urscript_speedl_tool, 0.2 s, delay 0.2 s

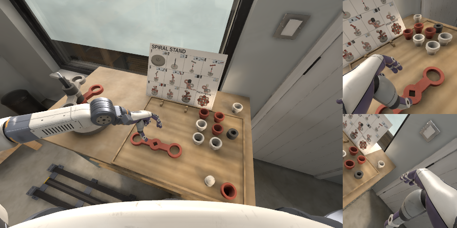R 450 244 178, 0 100 0, 0 0 100, 96, tips 15 -12 123, 21 106 124, 4 106 125, -13 107 122, -28 104 102. L -83 499 291, 34 90 -26, -59 -1 -81, 70, tips 15 -4 125, 24 -89 125, 7 -90 125, -10 -40 66, -21 -39 59. Base. Head 0 52. Camera 593, 0 79 62, 100 0 0

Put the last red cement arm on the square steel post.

speedl(in_tool([0.000, 0.000, 0.000, 0.00, 0.00, 0.00]), a=5) # right
rq_move(0) # right
set_thumb([0.000, 0.000, 0.000]) # right
set_index([0.000, 0.000, 0.000]) # right
set_middle([0.000, 0.000, 0.000]) # right
set_ring([0.000, 0.000, 0.000]) # right
set_little([0.000, 0.000, 0.000]) # right
speedl(in_tool([0.002, -0.001, 0.005, 0.00, 0.00, 0.00]), a=5) # left
rq_move(68) # left
set_thumb([0.000, 0.000, 0.000]) # left
set_index([0.000, 0.000, 0.000]) # left
set_middle([0.000, 0.000, 0.000]) # left
set_ring([0.000, 0.000, 0.000]) # left
set_little([0.000, 0.000, 0.000]) # left
set_base([0.000, 0.000, 0.00])
set_head([0.00, 0.00])
